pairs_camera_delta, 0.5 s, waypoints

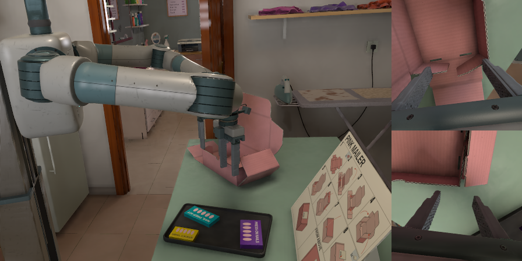R 118 132 1198, 6 94 33, 45 28 -85, 66. L 79 51 1431, 6 94 32, -88 20 -43, 103. Base. Camera 610, -6 -94 -33

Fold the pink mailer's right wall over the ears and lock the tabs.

R: position x=+91 y=-26 z=-37 rotation rx=-0.1 ry=-3.4 rz=-1.2 | L: position x=+1 y=+13 z=+6 rotation rx=+0.4 ry=+0.0 rz=-0.1 grip=+1 | base forward=+0 left=+0 turn_left=+0.0
